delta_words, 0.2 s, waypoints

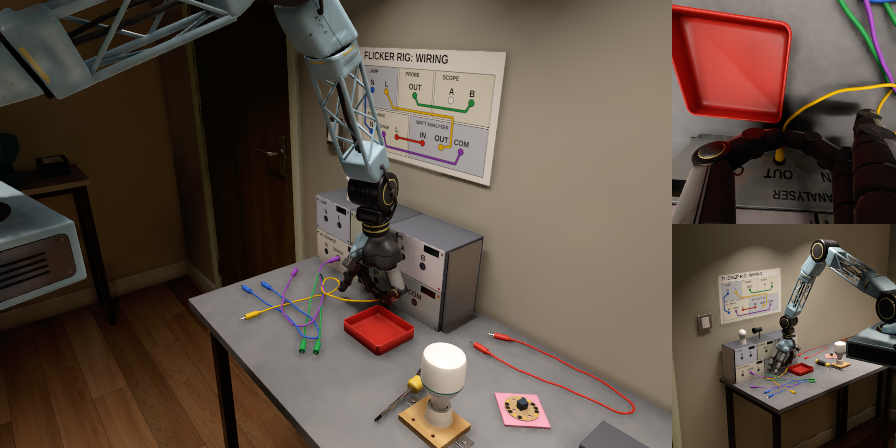R 102 579 945, 9 99 8, -65 0 76, 0, tips 0 -12 160, 30 103 174, 0 8 162, -30 95 176. Base. Camera 620, 0 38 92, 100 1 0

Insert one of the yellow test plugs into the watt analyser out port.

R right 10 up 8 away 8 tipaway 1 tipright 1t500521484i500505497m500469475r500499500 B500500500
